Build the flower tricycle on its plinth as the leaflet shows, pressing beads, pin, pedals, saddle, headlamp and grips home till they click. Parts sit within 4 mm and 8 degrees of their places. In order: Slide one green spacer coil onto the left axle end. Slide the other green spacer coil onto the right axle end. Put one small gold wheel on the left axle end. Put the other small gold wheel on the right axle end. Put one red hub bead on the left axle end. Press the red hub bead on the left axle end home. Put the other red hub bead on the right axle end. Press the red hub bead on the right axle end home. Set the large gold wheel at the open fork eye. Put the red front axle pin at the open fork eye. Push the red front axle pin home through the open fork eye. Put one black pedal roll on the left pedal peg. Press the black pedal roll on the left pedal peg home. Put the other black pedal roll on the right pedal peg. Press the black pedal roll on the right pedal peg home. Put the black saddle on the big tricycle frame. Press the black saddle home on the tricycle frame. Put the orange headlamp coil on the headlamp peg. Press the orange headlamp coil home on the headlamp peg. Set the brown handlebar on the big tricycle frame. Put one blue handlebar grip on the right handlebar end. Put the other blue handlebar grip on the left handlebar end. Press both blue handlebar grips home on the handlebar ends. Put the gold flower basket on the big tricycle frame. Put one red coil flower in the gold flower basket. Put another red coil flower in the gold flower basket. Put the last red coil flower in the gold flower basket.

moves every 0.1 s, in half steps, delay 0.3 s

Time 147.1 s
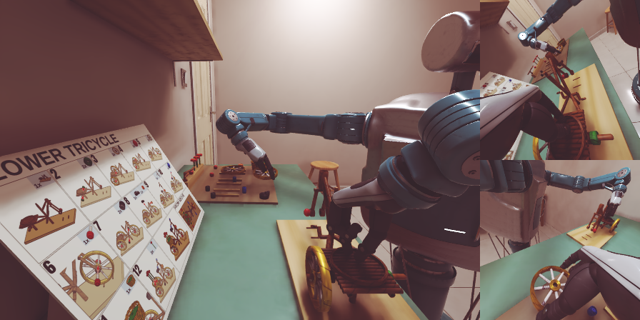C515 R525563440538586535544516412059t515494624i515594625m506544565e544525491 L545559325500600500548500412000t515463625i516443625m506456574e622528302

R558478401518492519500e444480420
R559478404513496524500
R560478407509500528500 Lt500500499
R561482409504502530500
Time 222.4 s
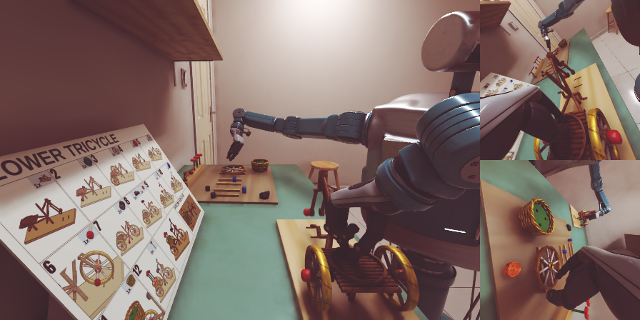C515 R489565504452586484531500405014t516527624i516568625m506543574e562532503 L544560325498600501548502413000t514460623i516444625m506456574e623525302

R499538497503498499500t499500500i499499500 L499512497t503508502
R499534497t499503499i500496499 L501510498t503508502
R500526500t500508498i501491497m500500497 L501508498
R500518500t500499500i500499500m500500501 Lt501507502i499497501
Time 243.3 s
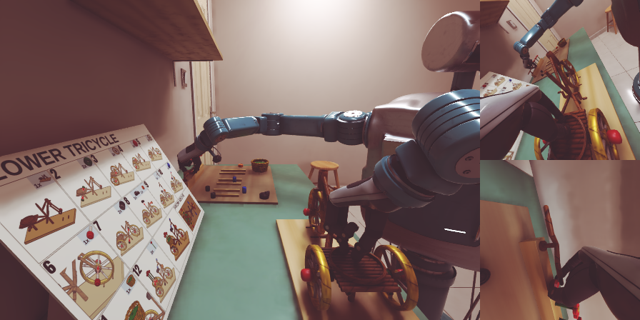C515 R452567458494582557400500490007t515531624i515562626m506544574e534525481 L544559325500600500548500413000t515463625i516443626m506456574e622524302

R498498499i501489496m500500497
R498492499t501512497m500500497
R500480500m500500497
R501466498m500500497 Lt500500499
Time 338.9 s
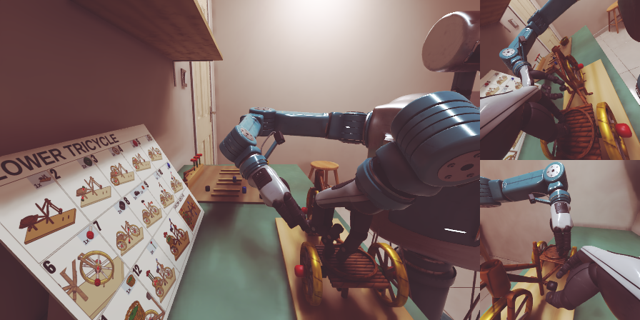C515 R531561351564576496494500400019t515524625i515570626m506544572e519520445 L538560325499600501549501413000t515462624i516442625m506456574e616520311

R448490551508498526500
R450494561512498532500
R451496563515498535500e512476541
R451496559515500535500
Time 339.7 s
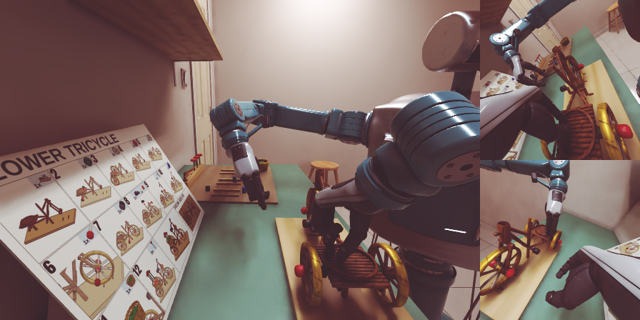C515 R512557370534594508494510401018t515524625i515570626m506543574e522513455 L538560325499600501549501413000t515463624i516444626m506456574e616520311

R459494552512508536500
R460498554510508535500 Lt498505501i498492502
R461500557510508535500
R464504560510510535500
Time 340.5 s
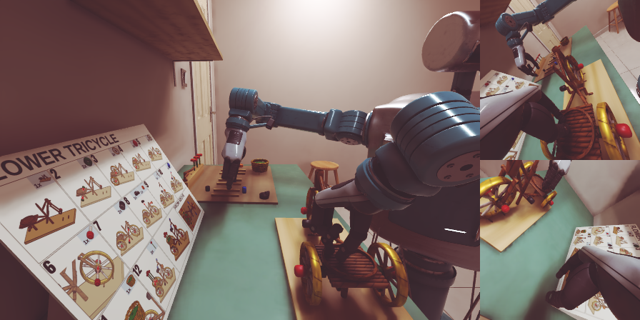C515 R494555395484596523475518405018t515524625i515570626m506543574e529516472 L538560325499600501549501413000t515462624i516443625m506456574e616520311

R466518575508512536500
R466520575506512536500e549552547
R466520570508512536500e546552539
R464518565508512536500
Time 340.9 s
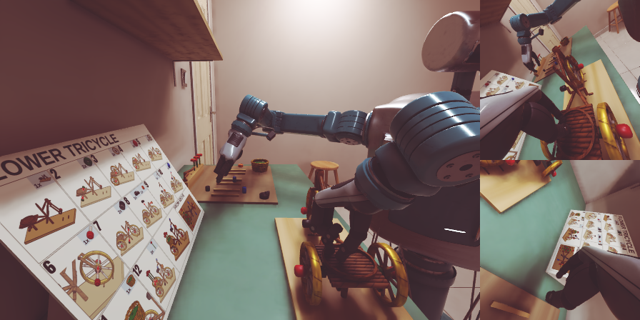C515 R485557414459586530461513409018t515524625i515570626m506543574e539526486 L538560325499600501549501413000t515463624i516443625m506456574e616520311

R463520562508512535500
R464524559509512533500
R468528547509512528500
R475530535507510523500e524522511
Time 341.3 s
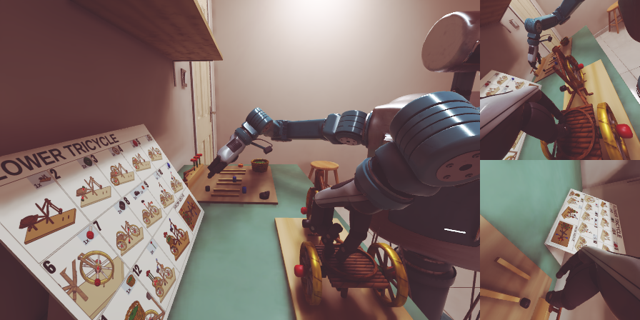C515 R479559427443573537451506413018t515524625i515570626m506543574e546534493 L538560325499600501549501413000t515463624i516443625m506456574e616520311

R484528521504506515500e515518505
R490524508503502508500
R495516502 Lt499503501
hold
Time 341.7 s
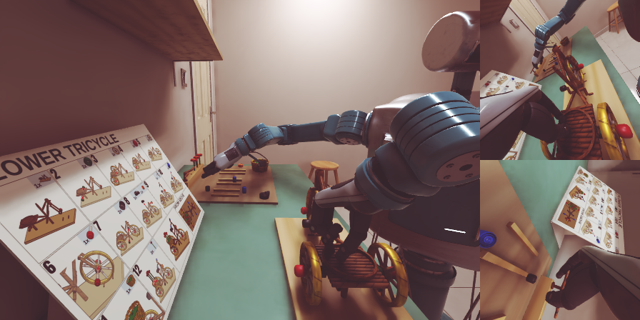C515 R473564437433559545444500417018t515524625i515570626m506543574e553539497 L538560325499600501549501413000t515463624i516443625m506456574e616520311

hold
R496504498
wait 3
R496510498
R496518498
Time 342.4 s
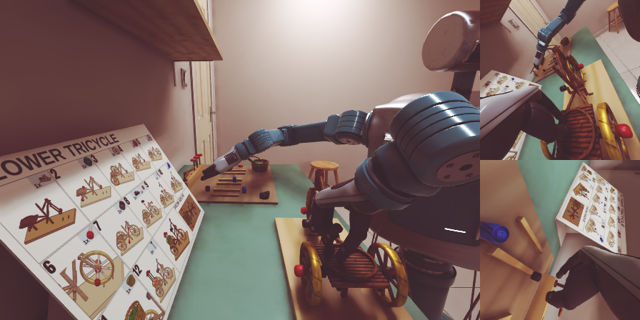C515 R472566438432557546444500417018t515524625i515570626m506543574e554540497 L538560325499600501549501413000t515463624i516443625m506456574e616520311

R496530498
R497538497 Li499493502
R497540497e496488500
R497534497e491484496
R497524497e493488497
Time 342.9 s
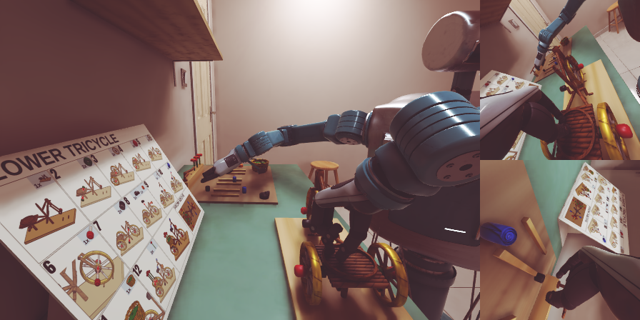C515 R472571438432557546444500417018t515524625i515570626m506543574e554540497 L538560325499600501549501413000t515463624i516443625m506456574e616520311

R496516498e496494498
Re496494498
hold
hold
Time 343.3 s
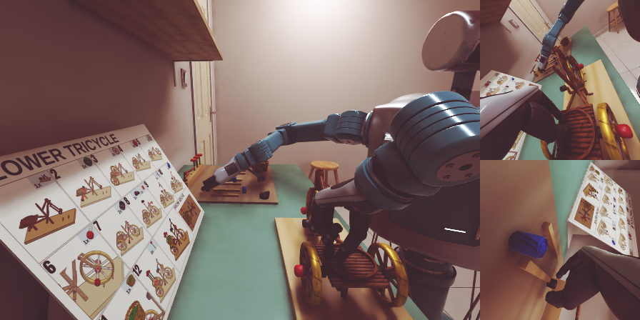C515 R472576437432557546444500417018t515524625i515570626m506543574e553538497 L538560325499600501549501413000t515463624i516444626m506456574e616520311

hold
Lt499502501
Rt500507500i500494500
hold
Rt500507500i500494500
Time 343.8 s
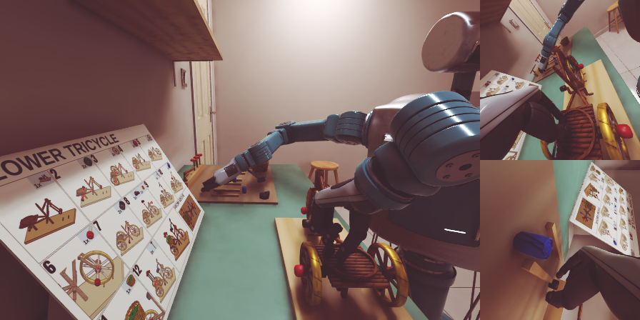C515 R472577437432557546444500417018t515524625i515570626m506543574e553537497 L538560325499600501549501413000t515463624i516444626m506456574e616520311

Rt500506500i500493500
Rt500506500i500493500
Rt500506499i501493499
Rt500504498i501495498 Lt499503501
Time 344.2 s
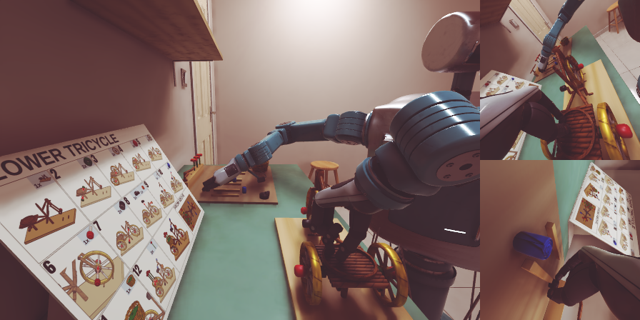C515 R472577437432557546444500417008t515531625i515564626m506543574e553537497 L538560325499600501549501413000t515462625i516444626m506456574e616520311

Rt501509497i502491497m500500498
Rt501514495i502487495m500500497
Rt501515495i502487495m500500497
R496500498m500500497 Lt499504501
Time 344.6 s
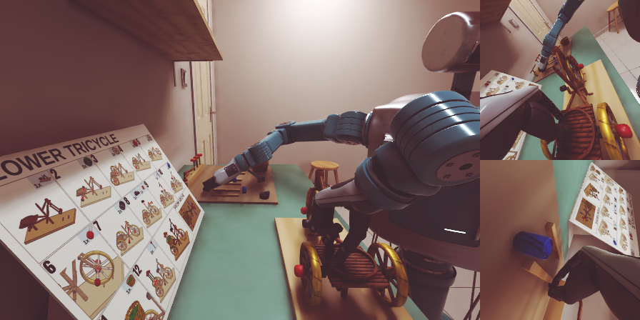C515 R472577437432557546444500417004t515533625i516560626m506543574e553537497 L538560325499600501549501413000t515462625i516443626m506456574e616520311

R496494498m500500497
R499484497i502487496m500500497 Lt499504500
R501470494503500499500
R506456481506498501500t502513496m500500497
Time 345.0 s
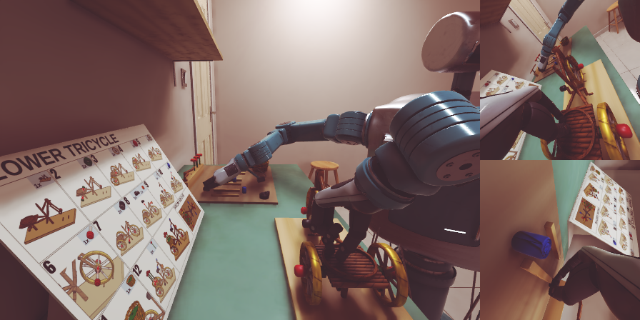C515 R472576437432557546444500417003t515534624i516560625m506543570e553537497 L538560325499600501549501413000t515462625i516443626m506456574e616520311

R514444465509492504500
R524440447515488507500
R532438431520486509500m500500497
R537438420524482511500
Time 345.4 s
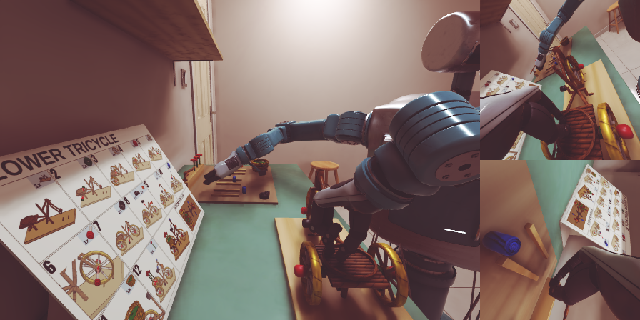C515 R474566434430555546446502416003t515534624i516560626m506544567e551535496 L538560326499600501549502413000t515463624i516444626m506456574e616520311

R537440414526480510500
R537444414527480508500m500501498 Lt499502501
R535448413528480506500 Li498491502
R533452414530478503500e442448425 Lt498501501
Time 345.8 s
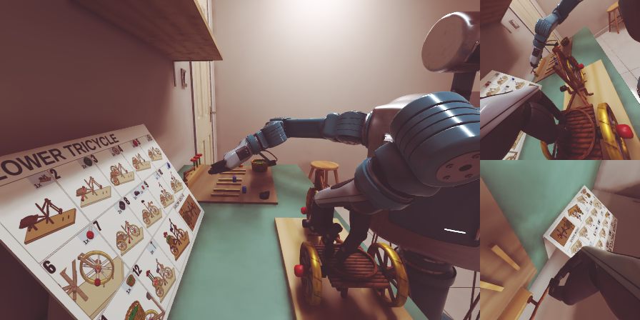C515 R480554421422544545455511411003t515534624i516560626m506544564e544531492 L538560326499600501549502413000t515463624i516444626m506456574e616520311

R531456413531476499500e450440422
R528460418530476496500e462440425 Le499512502
R526466424529474494500e474446431
R523470431528474491500
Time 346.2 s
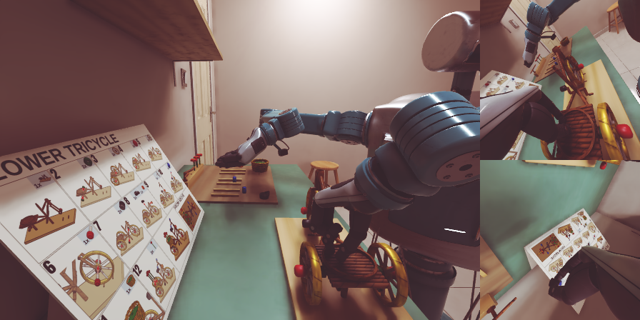C515 R488542402414532540469528409003t515534624i516560626m506545563e532521478 L538560325499600501548501413000t515463624i516444626m506456574e616520311

R522474437525474489500 Li499492501
R521476444524472487500
R521480448526472487500
R524482452524470487500 Lt499503501
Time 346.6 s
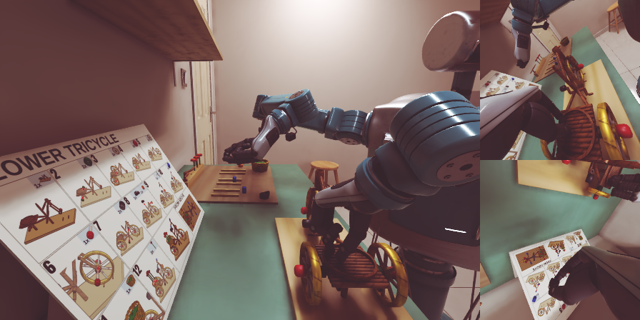C515 R495534385408529528490550414003t515534624i516560626m506545562e525508460 L538560325499600501549501413000t515462624i516443626m506456574e616520311

R526484457523470488500 Lt499504501
R531484461521468488500
R532486464521468488500e504474477 Li499494502
R535488466520468489500e506472478
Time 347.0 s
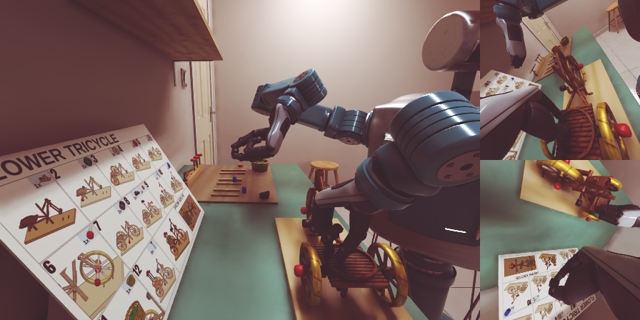C515 R500529375407533513512565425003t515534624i516560626m506545562e524501453 L538560325499600501549501413000t515461624i516442625m506456574e616520311

R539490467521468492500 Lt499505501i499494502
R544492467521466497500 Li499494502
R549494470521466498500
R553496471521466498500
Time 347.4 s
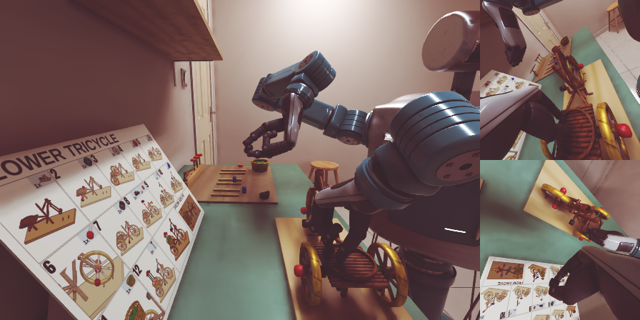C515 R508526368408539499531572439003t515534624i516560626m506545562e525497449 L538560325499600501549501413000t515462624i516443626m506456574e616520311

R555496472520466500500
R556500473521468503500 Li499493501
R557504476520468505500e512474464
R558508474521468507500e514472460
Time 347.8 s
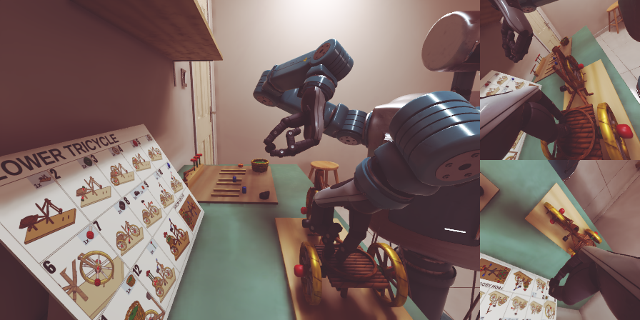C515 R519524362411541482545580460003t515534624i516560626m506545562e526493443 L538560326499600501549501413000t515463624i516444626m506456574e616520311

R560512475521468507500e514476456
R559516476520468509500e514480454
R559520476522468510500t503513496
R556524477522468510500
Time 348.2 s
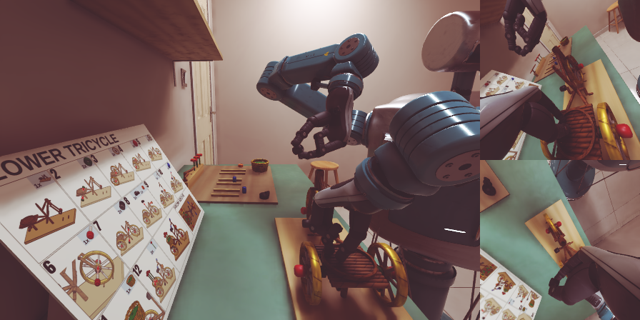C515 R532525356415541468548586484003t515534624i516560626m506545562e528488435 L538560325499600501549501413000t515462624i516443625m506456574e616520311

R554530478524470511500
R549538480523470513500
R547544480523470513500
R542550480524470511500
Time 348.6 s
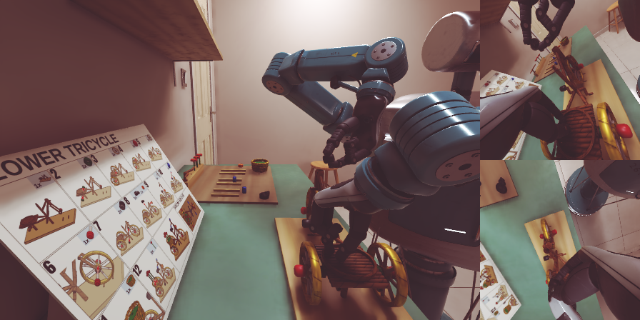C515 R546529351421541455542591508003t517534624i516560626m506545562e531484424 L538560325499600501549501413000t515462624i516443625m506456574e616520311

R539556483525472512500e524502438 Li499494502
R533566486525472512500e524510438
R527578490526472510500e521520439
R519588493527474508500
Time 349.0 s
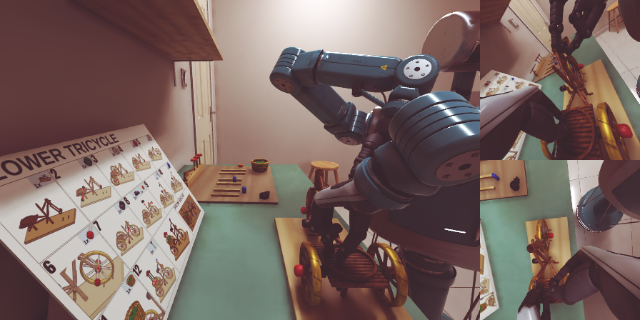C515 R556538347428542445529590532003t517534624i516560626m506545562e535483411 L538560325499600501549501413000t515462624i516443625m506456574e616520311

R511592494527476508500
R501588494524478509500
R489576495519484506500 Lt499503501
R481558498514490504500
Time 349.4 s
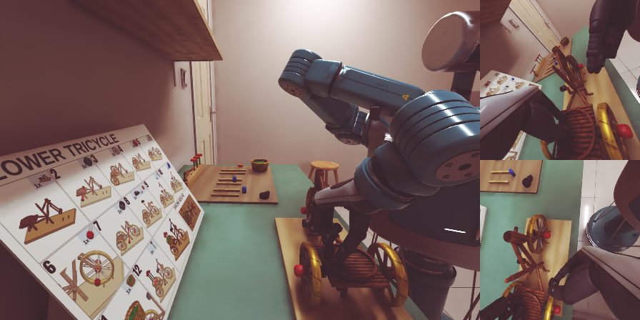C515 R562555345435548441513584553003t517534624i516560626m506545562e539487398 L538560325499600501549501413000t515463624i516444626m506456574e616520311

R478536499506494501500
R483520499
Rt500513496i502486495
hold
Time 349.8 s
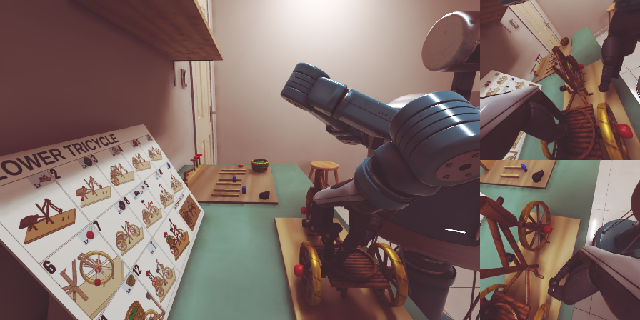C515 R560569345439552441503577564003t517534624i516560626m506545562e540495391 L538560325499600501549501413000t515463624i516444626m506456574e616520311

hold
hold
hold
Li499493501
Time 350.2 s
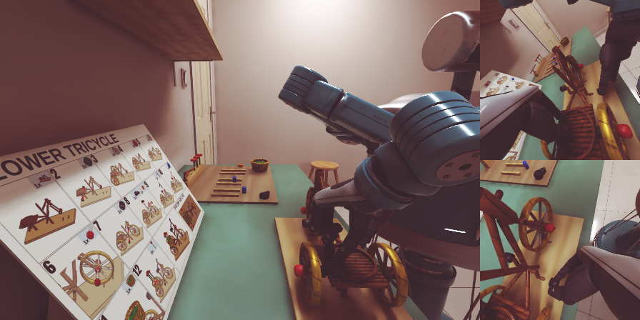C515 R559571345440552440503577564003t516534624i516560626m506545562e539497391 L538560325499600501549501413000t515463624i516444626m506456574e616520311

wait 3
R494502499
R492502498 Li499495502
R489502499501498498500
R487502500 Lt499504501
R487502500
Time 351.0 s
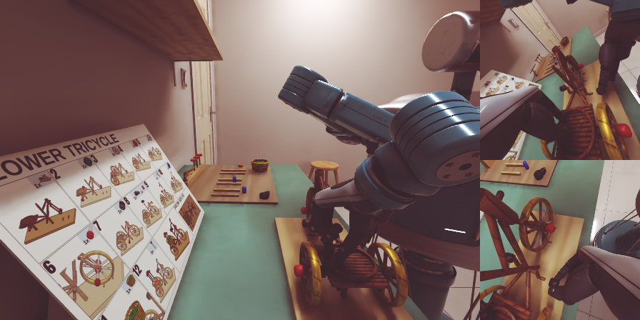C515 R559570345440552440503577564003t516534624i516560626m506545562e538497391 L538560325499600501549501413000t515462624i516443625m506456574e616520311

R487504499501500498500 Li499494501
R488504497
R489502499
R491502500
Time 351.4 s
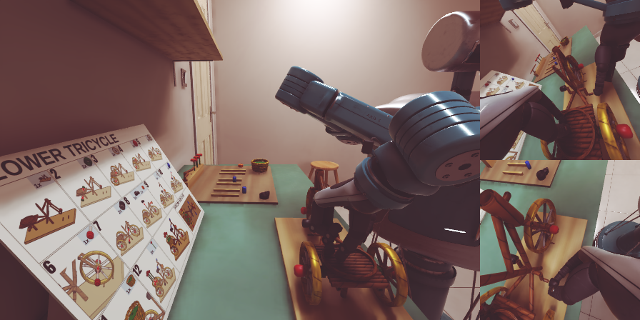C515 R557570345441553440503577564003t516534624i516560626m506545562e537497394 L538560325499600501549501413000t515463624i516444626m506456574e616520311

R492502498
hold
Lt499504501
hold
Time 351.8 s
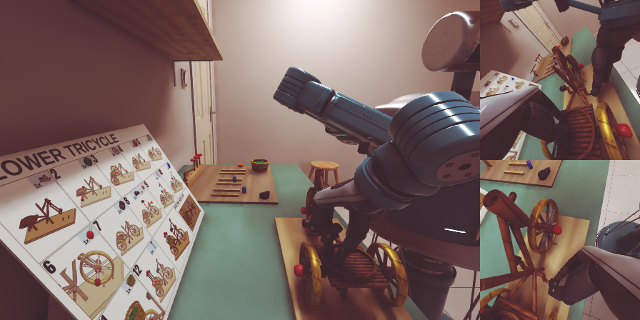C515 R555570345441553440504577564003t516534624i516560625m506545562e536497395 L538560325499600501549501413000t515462624i516443625m506456574e616520311

hold
R495504498
R492504498
R489502499e500494504
R489502499
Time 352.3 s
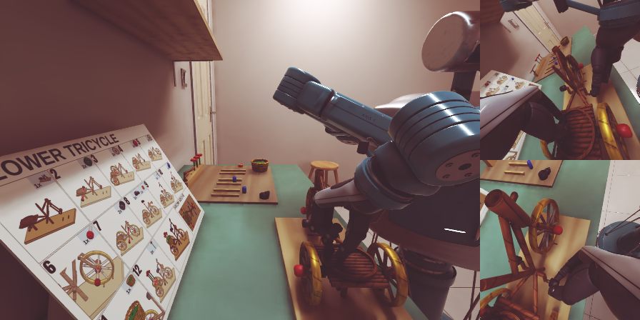C515 R555570345441553440504577564003t516534624i516560625m506545562e536497395 L538560325499600501549501413000t515462624i516443625m506456574e616520311

hold
hold
Lt499505501
Rt501509498i501490497
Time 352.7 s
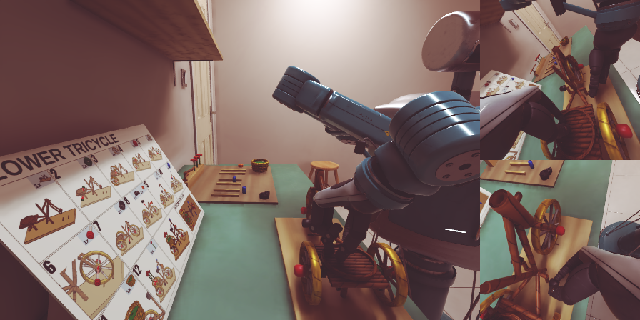C515 R554570345441553440504576564003t516534624i516560625m506545562e535496396 L538560325499600501549501413000t515462624i516443625m506456574e616520311

Rt501505499i500494498
Rt501503499i500497499 Li499495502
Rt500501500i501500500
Rt500500499i500501500 Lt499504501
Rt500499500i500501500 Li499494501
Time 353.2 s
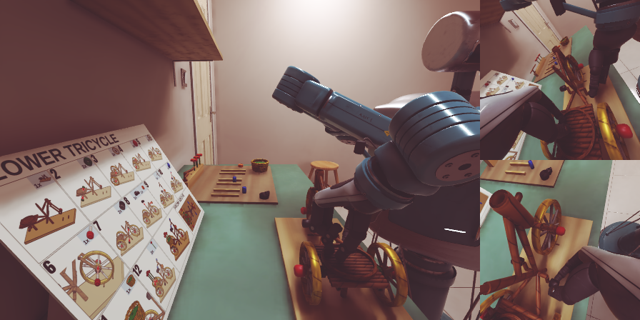C515 R554570345441553440504576564004t515533625i516560625m506545562e535496396 L538560325499600501549501413000t515463624i516444625m506456574e616520311

Rt500498500i500502500
Rt500498500i500502500
Rt500496500i500504500 Lt499503501i499494501
Rt500497500m500499504
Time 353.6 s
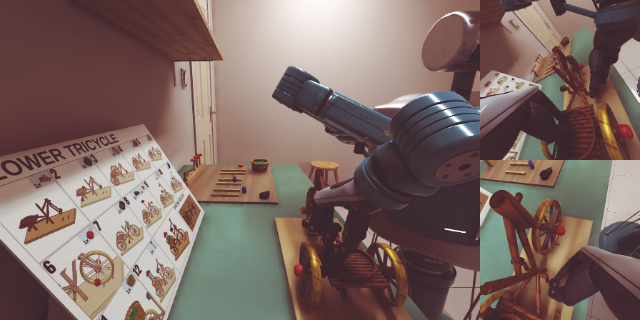C515 R554570345441553440504577564006t515532624i516562626m506545562e535496396 L538560326499600501549501413000t515463624i516445626m506456574e616520311

hold
Ri499500500m500498508
R502502496m500500504
R508502497m500500503
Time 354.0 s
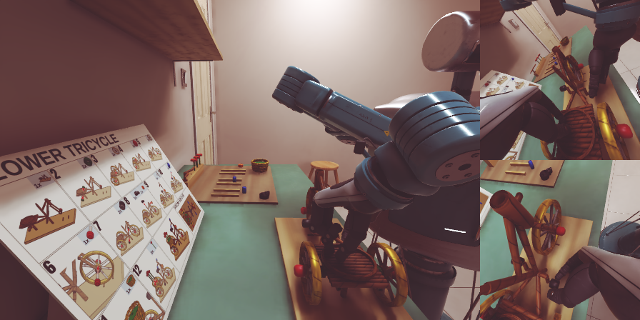C515 R553570345441553440504576564012t515528625i516566626m506544564e535496396 L538560325499600501549501413000t515462624i516443625m506456574e616520311

R514502498m500500502
R519502498m500500502 Li499495502
R514502498m500500502
R505502498m500500502
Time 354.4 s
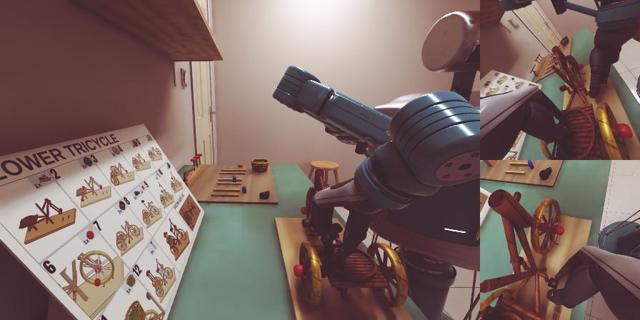C515 R555570345441553440504577564011t515528625i515566626m506543570e536496395 L538560325499600501549501413000t515462624i516443625m506456574e616520311

Rm500500502
Rm500500502 Lt499503501
Rm500501502
Rt500503500i500496500
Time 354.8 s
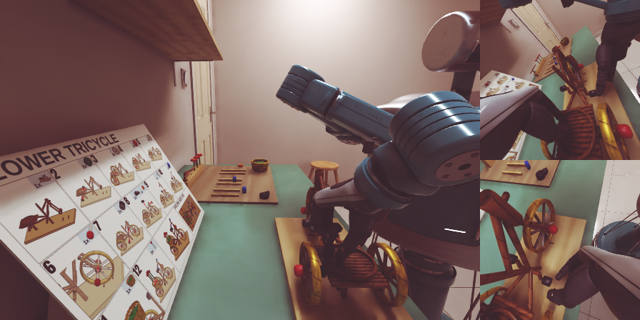C515 R558570345441553440504576564011t515528625i515566626m507543573e537496393 L538560326499600501549501413000t515463624i516444626m506456574e616520311

Rt500506500i501494500
Ri501493500
Rt500505500i501493500
Rt500505500i501494500 Li499493501
Rt500505500i501493500
Rt500505500i501494499 Lt499503501
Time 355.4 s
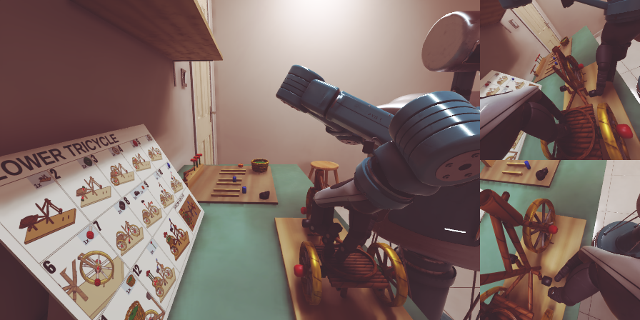C515 R558570345441553440504576564005t515532625i516560626m507543574e537496393 L538560326499600501549501413000t515463624i516444626m506456574e616520311

Rt500505500
Rt500505500
R495502498t501507498i501493498m500500499
R493502497t501508497i501490497m500500497 L499534497i499495501
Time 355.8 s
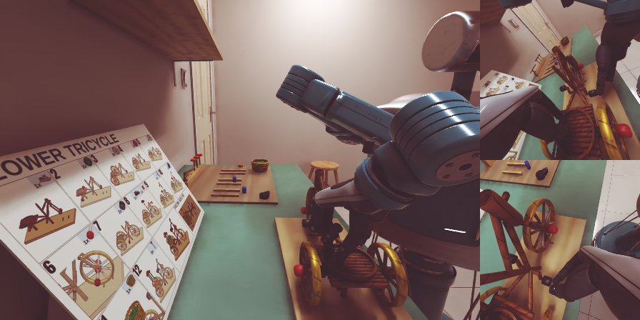C515 R558570345441553440504577564000t515538625i517553626m507543574e537496393 L538560325499600501549501413000t515462624i516443625m506456574e616520311

R488502497499502497500t500504498i500494498 L501534498
R486502498500504496500m500500497 L503534497
R481502498501504494500t501507498i501494498m500500497 L505534498
R478502499500504496500i501496499m500500499 L505534498t500505501
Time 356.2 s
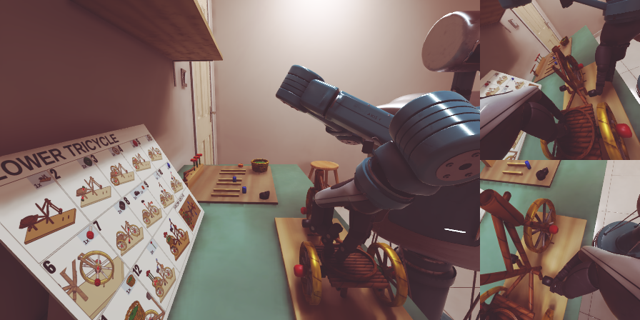C515 R557570345441553440504576564000t515541625i517551626m507544573e537496393 L538560325499600501549501413000t515462624i516443625m506456574e616520311

R477502498t501509498i501494498 Li500497501
R477502498t502516494i502485494 L503534497
R477502498501504503500t504528488i505473487m500500497 Lt502506501i500498501
Rt504525489i505474488
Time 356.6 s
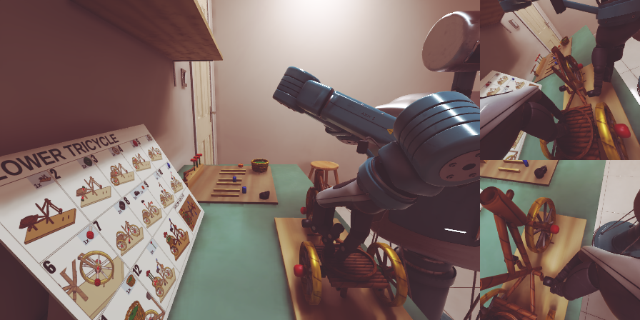C515 R556570345442556440508576564000t514540625i517551625m507544570e535496396 L538560325498600501549502413000t514461624i516442625m506456574e617520309

Rm500500497 Lt503506501i500499501
Rt503512495i502485494m500500497
Rt503503499i501495498m500501500 Li500499501
Rt504513495i503485494m500500502 Lt502503501
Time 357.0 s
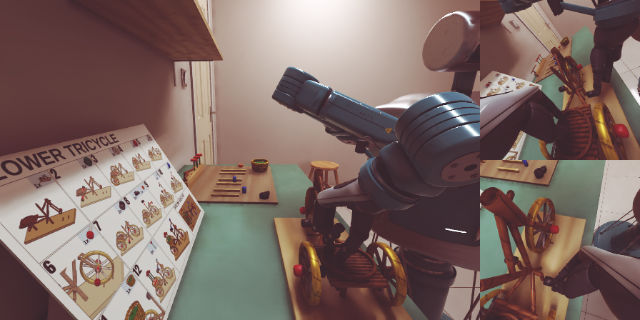C515 R556570345442556441509576564000t513543624i517551625m507544567e535497396 L539560326498600501549502413000t514463624i516442626m506456574e617521309

R484504497500502504500t503510496i502488495m500500503 Lt501502501i500499500
R490504498499500506500t502499499i500498498m500499504 L503534497t501501501
R496504498501498507500t502487501i499510500m500500506 Li500499500
R503504499501496507500t502485501i499513500 L499534497t501500501i500501500
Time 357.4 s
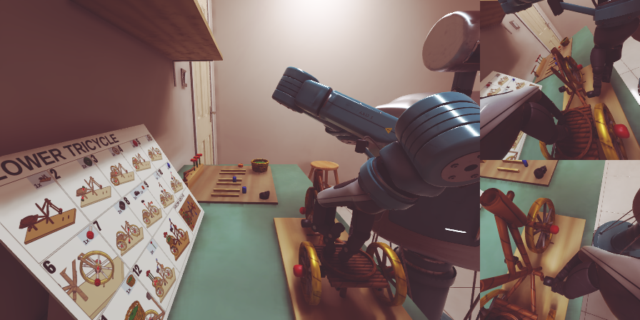C515 R556570345442556441509576564000t514543624i516553626m507544567e535496396 L539560326498600501549502413000t515465624i516442626m506456574e617521309

R505502498t501487501i499515500m500500502
R505502498501498503500i499508500m500500501
Ri500503500 Lt500499500i500501500
Ri500499500 Li500502500
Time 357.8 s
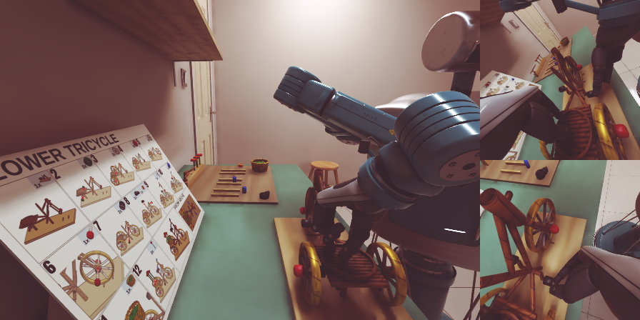C515 R557570345441554440505576564002t515534624i516559625m507543573e536496394 L539560326499600501549501413000t515464625i516442626m506456574e617520309

R495502498i500499500
R490502498
R485504500 L502534496t500498499
R480504500 L506534496i500502499
